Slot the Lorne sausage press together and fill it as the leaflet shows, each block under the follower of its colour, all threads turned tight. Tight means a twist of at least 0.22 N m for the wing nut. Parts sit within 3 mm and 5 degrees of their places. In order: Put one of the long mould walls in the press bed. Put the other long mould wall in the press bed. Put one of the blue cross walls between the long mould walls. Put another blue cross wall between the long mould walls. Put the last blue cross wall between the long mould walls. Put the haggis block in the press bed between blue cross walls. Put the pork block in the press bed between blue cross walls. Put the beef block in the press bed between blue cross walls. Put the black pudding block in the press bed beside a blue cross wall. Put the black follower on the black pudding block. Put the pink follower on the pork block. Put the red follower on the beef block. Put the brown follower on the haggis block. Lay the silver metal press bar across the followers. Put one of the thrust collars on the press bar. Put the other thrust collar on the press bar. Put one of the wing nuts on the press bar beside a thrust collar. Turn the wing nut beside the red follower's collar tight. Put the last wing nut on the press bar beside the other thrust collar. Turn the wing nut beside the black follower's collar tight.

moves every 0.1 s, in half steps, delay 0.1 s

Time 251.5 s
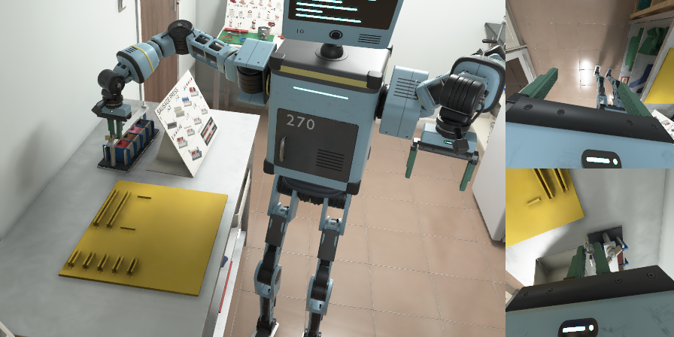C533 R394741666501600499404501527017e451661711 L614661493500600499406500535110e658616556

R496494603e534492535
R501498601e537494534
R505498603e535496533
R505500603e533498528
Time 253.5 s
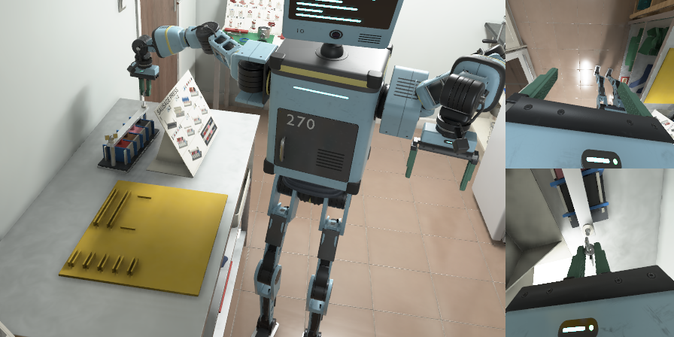C533 R407743759500600500403500526017e476667732 L614661493500600499406500535110e658616556

R497506487503500508500
R495512478505500516500
R496514476504500520500e542498519
R498514477503500517500
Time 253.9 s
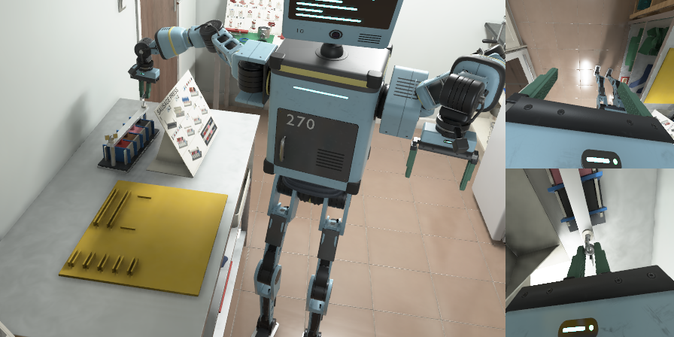C533 R406745756493600503404492526017e480665734 L614661493500600499406500535110e658616556

R498514486502498510500
R498512495
R496508500498500499500
R492506503498502495500
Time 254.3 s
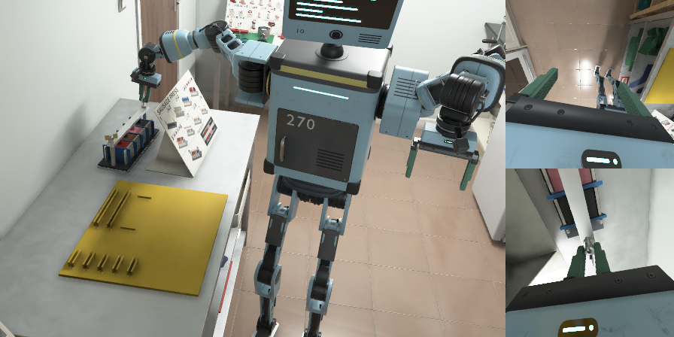C533 R406748754486599503404486525017e484666736 L614661493500600499406500535110e658616556

R496506503498500490500
R500508500496500485500
R500510500496500485500
R501514498497500487500
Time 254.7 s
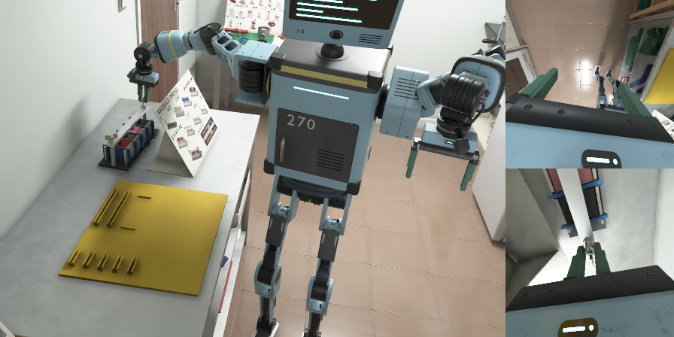C533 R405748754495600501404495526017e479668734 L614662493500600499406500535110e658616556

R501518498497500492500
R503522499497506496500
R502518501498544499500
R500514500500582500500
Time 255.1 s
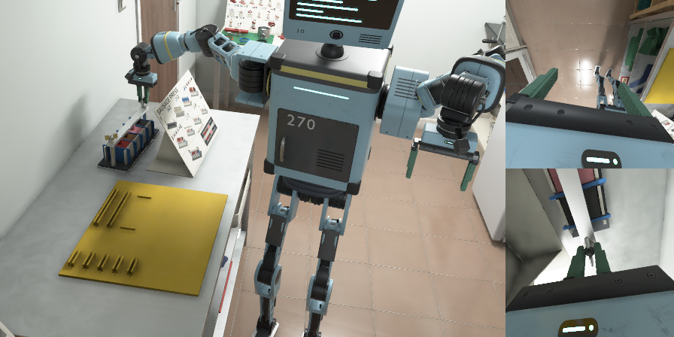C533 R405750754499600500405499532017e475669732 L614662493500600499406500535110e658616556

R499506497500598500500
R499504497501602503500e496496498
R499504497501604503500
R500504496500604500500
